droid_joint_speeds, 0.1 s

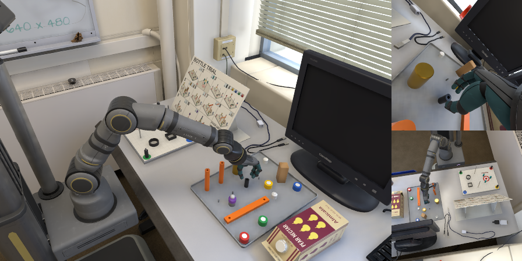R joints 25 29 -4 89 17 27 -22, 559 -229 796, 0 0 -100, 95 -31 0, 28, tips 12 19 105, 20 60 105, 5 59 105. Torso joints 365. Base. Camera 16 -747 1541, 43 68 -60, 84 -54 -1

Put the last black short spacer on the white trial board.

[0.02, 0.05, 0.03, 0.05, 0.03, -0.10, -0.04, 0.65, 0.000, 0.000, 0.000, 0.000, 0.000, 0.000, 0.000, 0.000, 0.000, 0.000, 0.000, 0.000, 0.00]
